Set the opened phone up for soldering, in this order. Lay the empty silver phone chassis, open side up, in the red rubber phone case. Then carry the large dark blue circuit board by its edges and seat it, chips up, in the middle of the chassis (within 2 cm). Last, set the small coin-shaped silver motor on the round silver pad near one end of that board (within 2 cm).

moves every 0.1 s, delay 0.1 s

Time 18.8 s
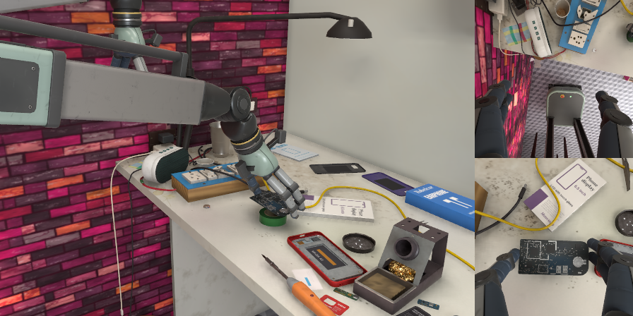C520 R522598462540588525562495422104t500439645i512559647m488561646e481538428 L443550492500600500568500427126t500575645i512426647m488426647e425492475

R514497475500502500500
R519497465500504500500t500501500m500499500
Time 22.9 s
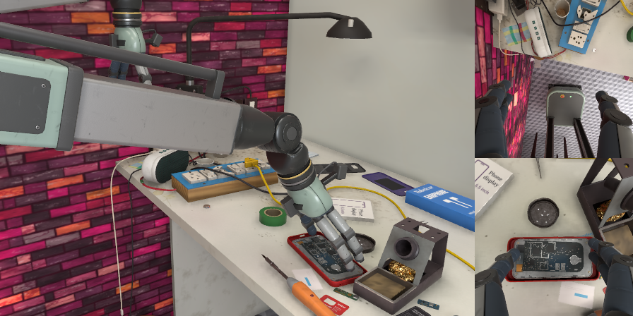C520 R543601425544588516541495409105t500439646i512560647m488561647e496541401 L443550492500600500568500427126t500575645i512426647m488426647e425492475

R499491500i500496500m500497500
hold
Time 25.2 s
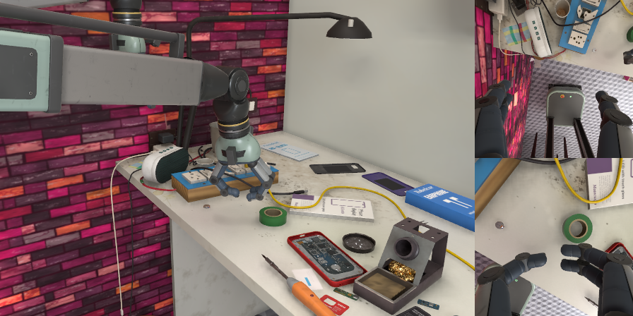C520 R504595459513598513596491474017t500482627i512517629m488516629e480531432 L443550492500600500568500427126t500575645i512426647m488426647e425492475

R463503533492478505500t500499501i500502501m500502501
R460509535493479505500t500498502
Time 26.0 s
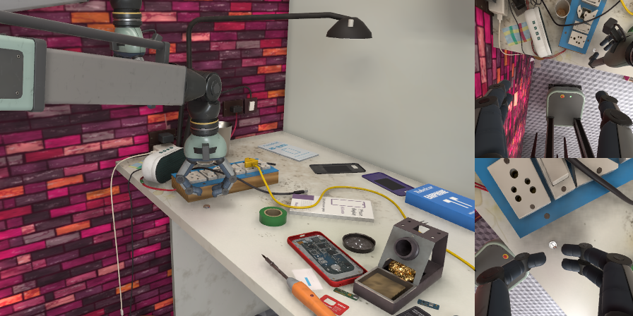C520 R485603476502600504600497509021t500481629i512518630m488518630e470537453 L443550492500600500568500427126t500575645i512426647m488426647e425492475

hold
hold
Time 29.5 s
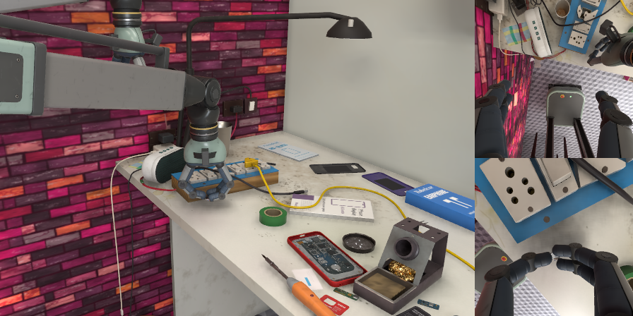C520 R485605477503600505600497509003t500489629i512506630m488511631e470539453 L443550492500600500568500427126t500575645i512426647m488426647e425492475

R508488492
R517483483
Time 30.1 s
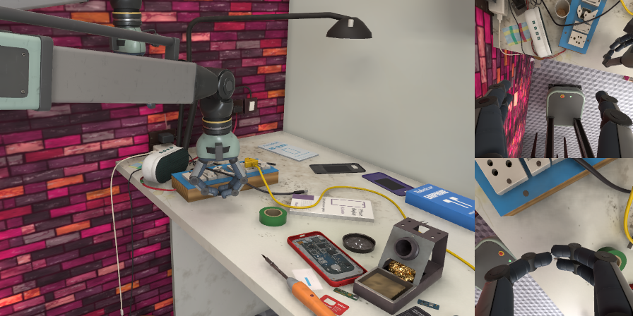C520 R494599468503600505599497511002t500489629i512505629m488510631e476534446 L443550492500600500568500427126t500575645i512426647m488426647e425492475

R544498454499495500500
R544499453499495499500
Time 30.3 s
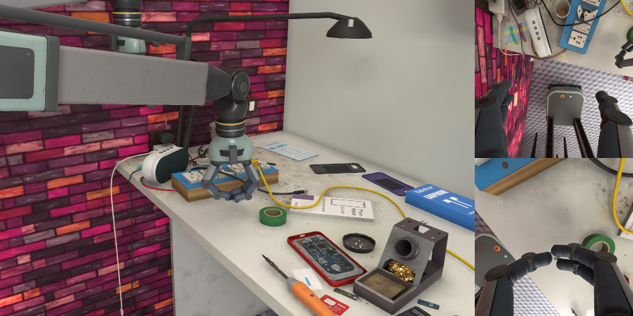C520 R501598460503600504599497513002t500489629i512505629m488510631e482533440 L443550492500600500568500427126t500575645i512426647m488426647e425492475

R544499453499495499500i500500501m500495498
R544499453498495499500
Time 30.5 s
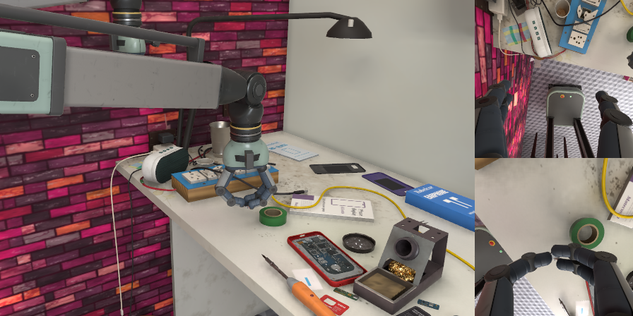C520 R508598453503600504599497516002t500489629i512505629m488510631e488533434 L443550492500600500568500427126t500575645i512426647m488426647e425492475

R544499454498494500500
R544499454498494500500
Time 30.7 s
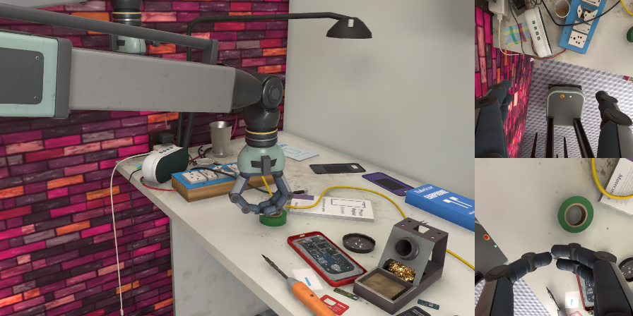C520 R515598445503600503598497519002t500489629i512505630m488510631e494533428 L443550492500600500568500427126t500575645i512426647m488426647e425492475

R544499454499495500500t500504498
R544499453499495499500
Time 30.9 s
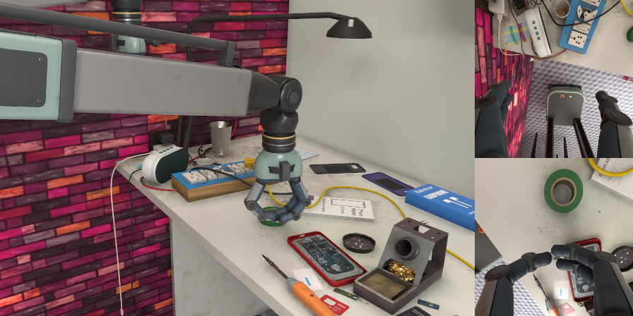C520 R522598437503600502597497523002t500489629i512505630m488510631e500533422 L443550492500600500568500427126t500575645i512426647m488426647e425492475

R544499453499496499500
R541501456499496499500
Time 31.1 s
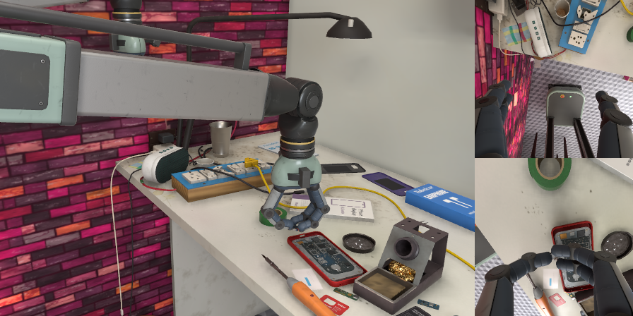C520 R530598430503600502597497525002t500489629i512505630m488510632e506533415 L443550492500600500568500427126t500575645i512426647m488426647e425492475

R537505461
R529509469
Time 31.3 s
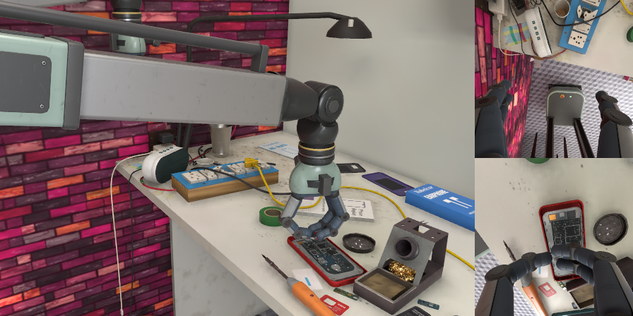C520 R536599423503600502596497527002t500489629i512505630m488510632e512533409 L443550492500600500568500427126t500575645i512426647m488426647e425492475

R521512477
R513511486
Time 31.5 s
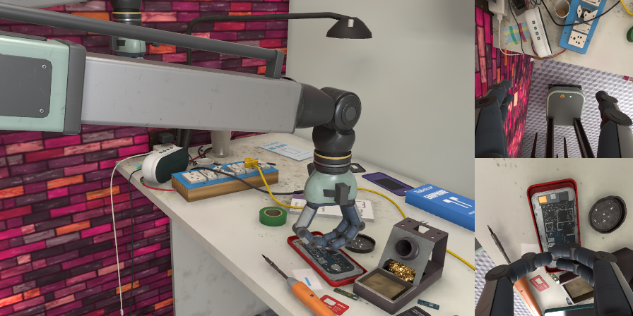C520 R541600418503600502596497528002t500489629i512505630m488510632e517534405 L443550492500600500568500427126t500575645i512426647m488426647e425492475

R507507493500500500500
R502503497
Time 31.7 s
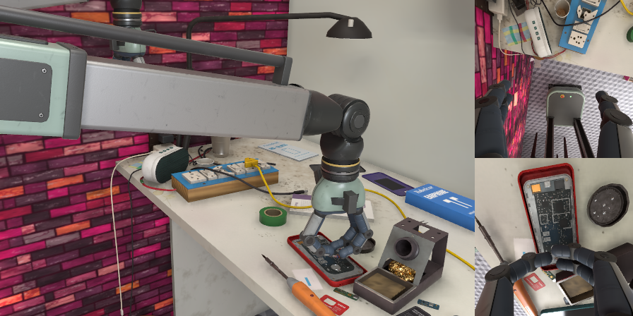C520 R543602415503600502596496528002t500489629i512505630m488510632e520536402 L443550492500600500568500427126t500575645i512426647m488426647e425492475

hold
hold
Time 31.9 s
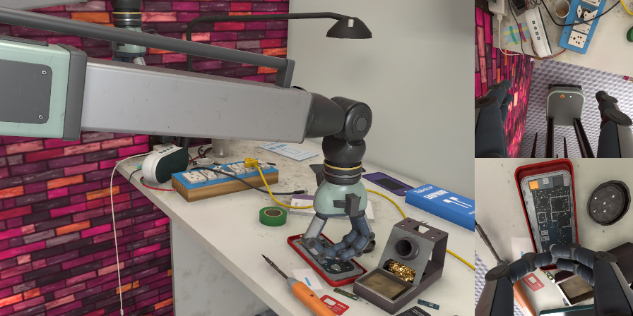C520 R544603415503600502596497528002t500489629i512505630m488510632e520537402 L443550492500600500568500427126t500575645i512426647m488426647e425492475

hold
R499505501
R499510501
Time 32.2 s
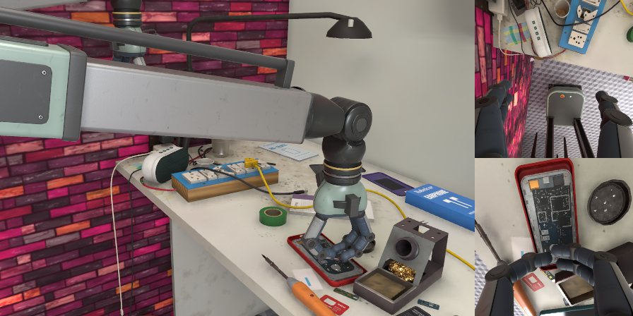C520 R544603415503600502596497528002t500489629i512505630m488510632e520537402 L443550492500600500568500426126t500575645i512426647m488426647e425492475

R499513500
R499511500
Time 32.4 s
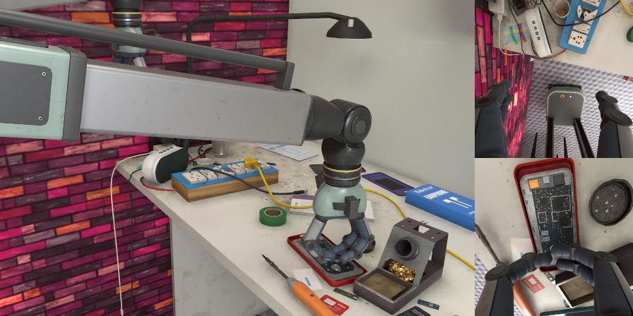C520 R544604415503600502596497528002t500489629i512505630m488510632e520538402 L443550492500600500568500427126t500575645i512426647m488426647e425492475

hold
Rm500494496
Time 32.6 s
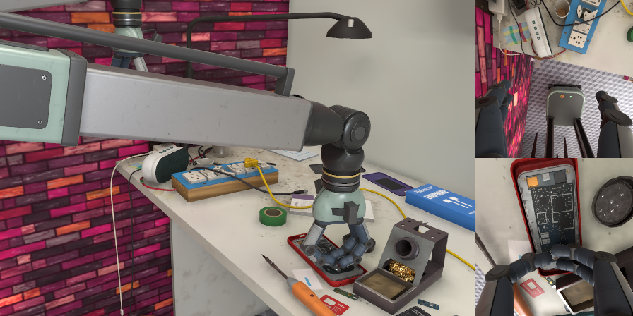C520 R543607415503600502596497528002t500489629i512505630m488510632e520540402 L443550492500600500568500427126t500575645i512426647m488426647e425492475

hold
hold
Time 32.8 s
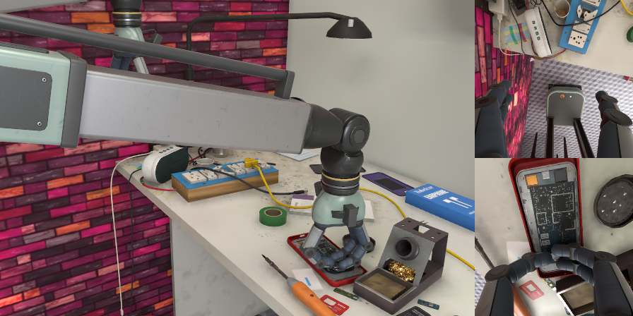C520 R543607415503600502596497528002t500489629i512505630m488510632e520541402 L443550492500600500568500427126t500575645i512426647m488426647e425492475

Rt500503498m500496497
Rt500501499m500499499
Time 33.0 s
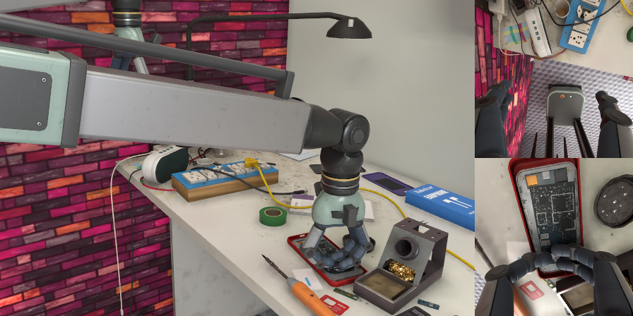C520 R543607415503600502596497528002t500489629i512505630m488510631e520541402 L443550492500600500568500427126t500575645i512426647m488426647e425492475

Rt500499500i500501500m500501500
Rt500496500i500504500m500503500
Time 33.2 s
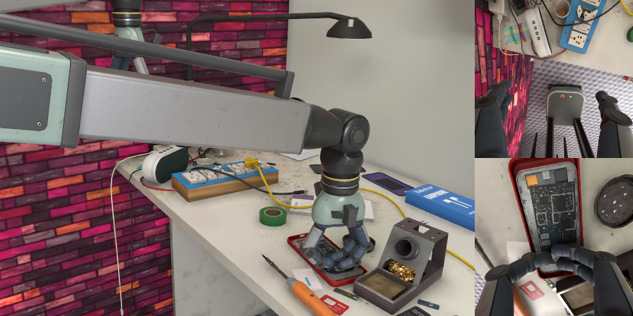C520 R543607415503600502596497528002t500489629i512505630m488511631e520541402 L443550492500600500568500427126t500575645i512426647m488426647e425492475

Rt500494500i500506500m500505500
Rt500494500i500511500m500506499
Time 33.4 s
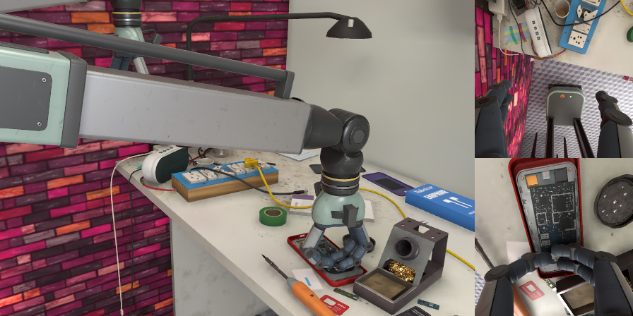C520 R543607415503600502596497528004t500488629i512506630m488511631e520541402 L443550492500600500568500427126t500575645i512426647m488426647e425492475

hold
Rm500502499
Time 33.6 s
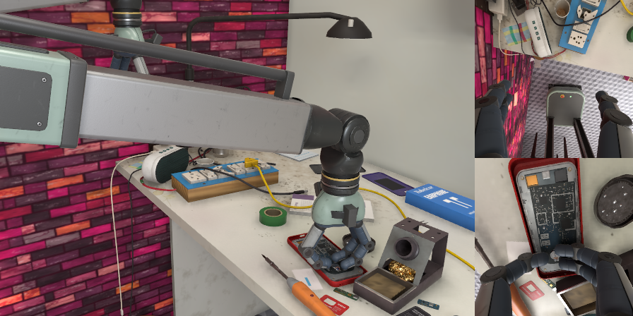C520 R543607415503600502596497528012t500484629i512511630m488515631e520541402 L443550492500600500568500427126t500575645i512426647m488426647e425492475

hold
hold
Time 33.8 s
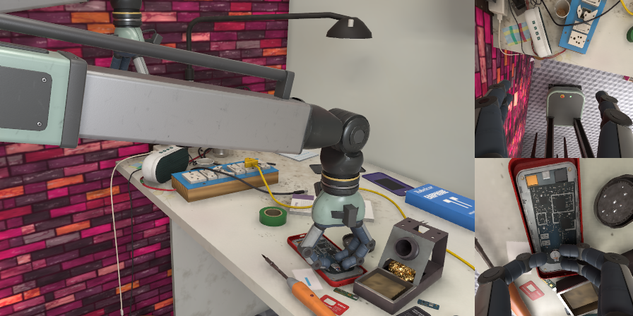C520 R543607415503600502596497528017t500482629i512516630m488517630e520541402 L443550492500600500568500427126t500575645i512426647m488426647e425492475

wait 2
R500497500
R500490500
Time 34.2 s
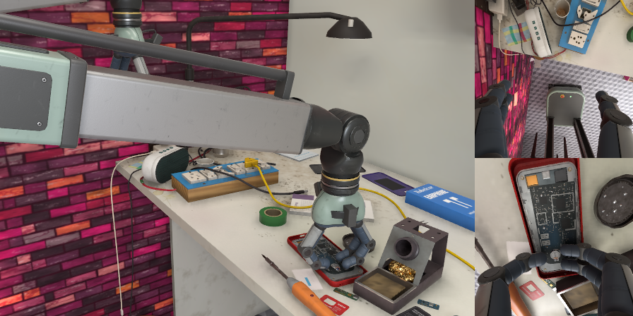C520 R543607415503600502596497528018t500482629i512517630m488517630e520541402 L443550492500600500568500427126t500575645i512426647m488426647e425492475

R499480500t500494500i500506500m500506500
R496466498t500489502i500511501m500511501
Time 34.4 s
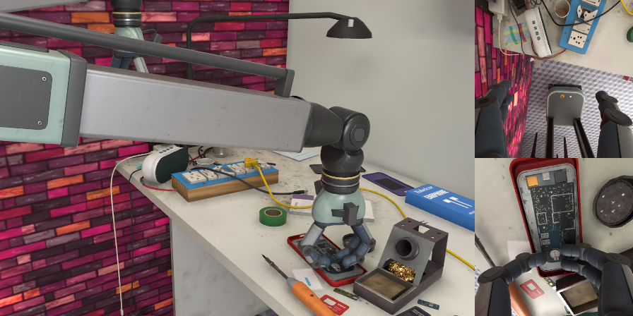C520 R543606415503600502596497528018t500482629i512517630m488517630e520540402 L443550492500600500568500427126t500575645i512426647m488426647e425492475

R492454495m500510500
R483447490t500494500
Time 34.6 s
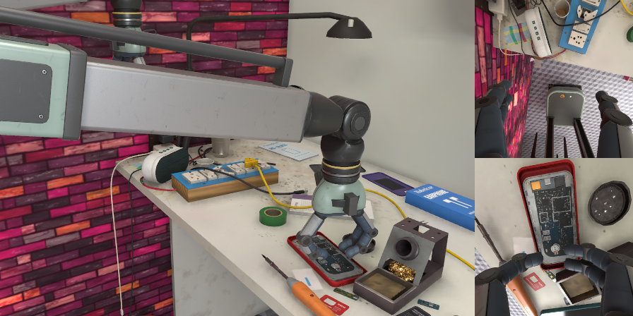C520 R543601415503600502596496528032t500475630i512524631m488524631e520536402 L443550492500600500568500427126t500575645i512426647m488426647e425492475

R476446486i500503500m500503500
R473453485
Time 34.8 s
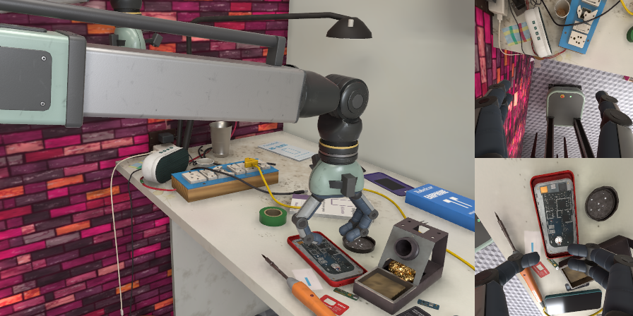C520 R540592413503600502596496528039t500471630i512527631m488527630e518529400 L443550492500600500568500427126t500575645i512426647m488426647e425492475

R475462486
R483476491
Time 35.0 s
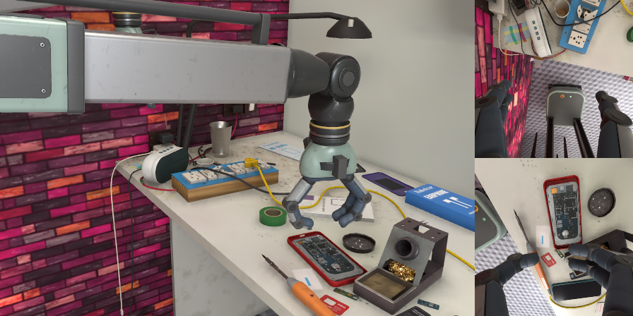C520 R536584411503600502596496528040t500471630i512528631m488528631e513522398 L443550492500600500568500427126t500575645i512426647m488426647e425492475

hold
hold
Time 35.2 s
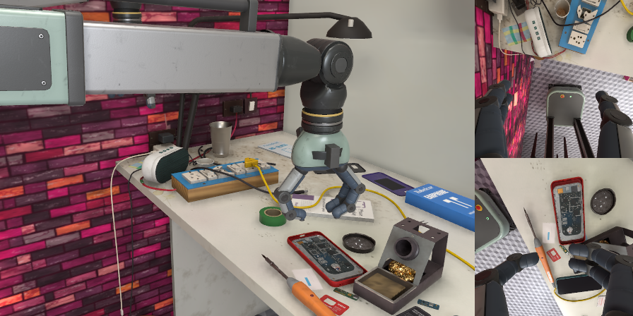C520 R533580409503600502596496528040t500471630i512528631m488528631e509518396 L443550492500600500568500427126t500575645i512426647m488426647e425492475

hold
hold
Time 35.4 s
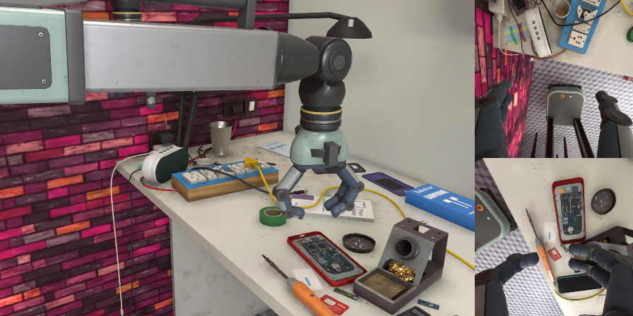C520 R533580409503600502596496528040t500471630i512528631m488528631e509517395 L443550492500600500568500427126t500575645i512426647m488426647e425492475

hold
hold
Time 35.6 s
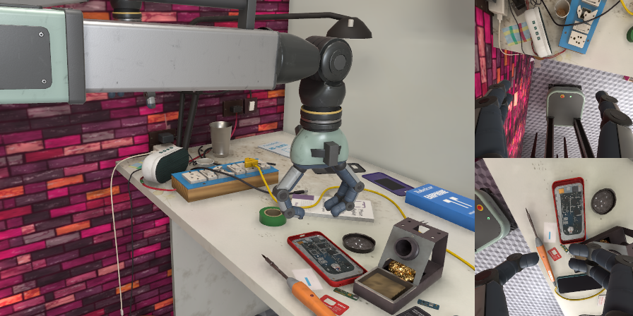C520 R533580409503600502596497528040t500471630i512528631m488528631e509517395 L443550492500600500568500427126t500575645i512426647m488426647e425492475

hold
hold
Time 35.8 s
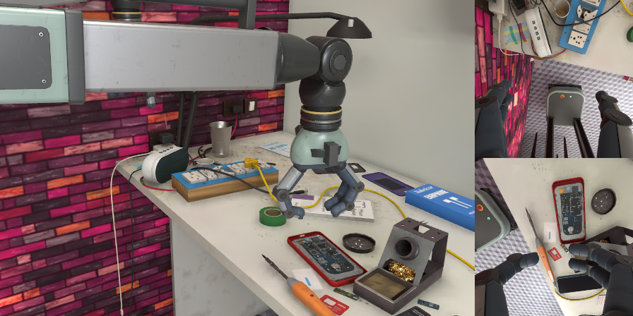C520 R533580409503600502596497528040t500471630i512528631m488528631e509517395 L443550492500600500568500427126t500575645i512426647m488426647e425492475

hold
hold
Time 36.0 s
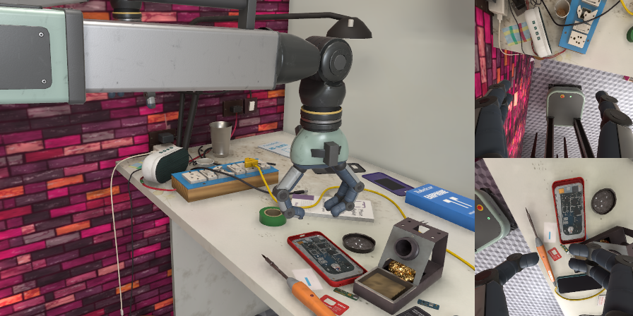C520 R533580409503600502596497528040t500471630i512528631m488528631e509517395 L443550492500600500568500427126t500575645i512426647m488426647e425492475

done
